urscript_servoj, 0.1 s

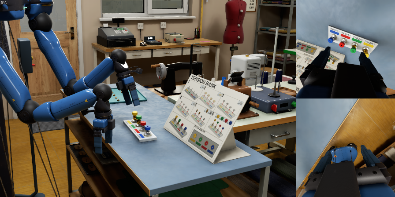R joints -9 23 91 0 -114 9, 555 -139 48, 0 0 -100, 0 -100 0, 94. L joints -8 23 109 0 -113 -131, 584 146 147, 32 -5 -95, -62 75 -24, 94. Torso joints 690. Base. Camera 1086 -1371 652, -26 92 -29, 96 27 1
servoj([-0.1587, 0.4039, 1.5848, 0.0005, -1.9896, 0.1590]) # right
rq_move(0) # right
servoj([-0.1374, 0.4015, 1.8968, 0.0025, -1.9707, -2.2858]) # left
rq_move(0) # left
set_torso([0.690])
set_base([0.000, 0.000, 0.0000])

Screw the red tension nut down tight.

servoj([-0.1584, 0.4051, 1.5815, 0.0002, -1.9876, 0.1586]) # right
servoj([-0.1377, 0.3853, 1.9286, 0.0001, -1.9845, -2.2873]) # left
set_base([0.000, 0.000, 0.0001])
